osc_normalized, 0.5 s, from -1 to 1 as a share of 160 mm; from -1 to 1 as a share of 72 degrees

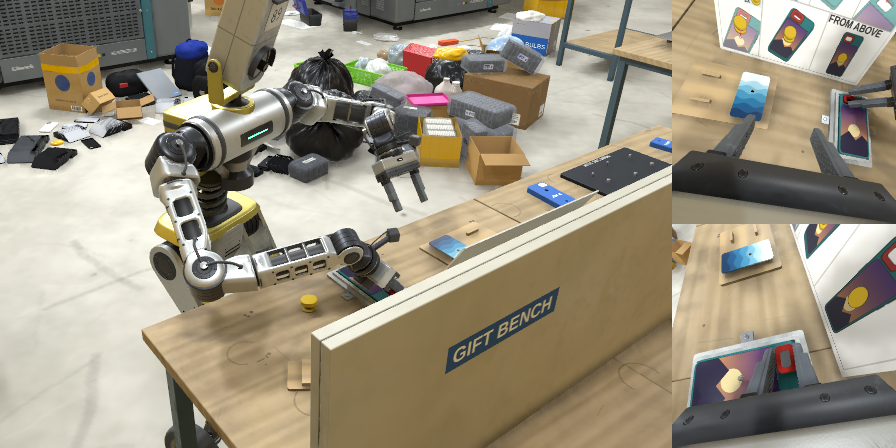R 511 -13 40, 23 64 -73, 94 -33 0, 26. L 433 199 137, 61 -20 -77, -31 -95 0, 77. Base. Camera 1083 -1150 929, -47 73 -50, 83 55 2

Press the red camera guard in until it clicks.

[-0.004, 0.002, 0.015, 0.000, 0.000, 0.000, 0.26, 0.000, 0.000, 0.000, 0.000, 0.000, 0.000, -0.40, 0.000, 0.000, 0.000]
